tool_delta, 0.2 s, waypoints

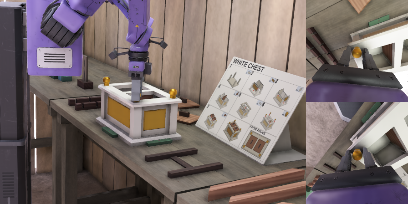R -36 426 1680, 0 100 0, 10 0 100, 37. L -31 425 1970, 0 100 0, -1 0 -100, 37. Base. Camera 1417, 1 26 97, 100 -5 0

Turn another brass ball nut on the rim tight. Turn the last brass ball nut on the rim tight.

R500500500500500422500 L500500500500500422500 B500500500
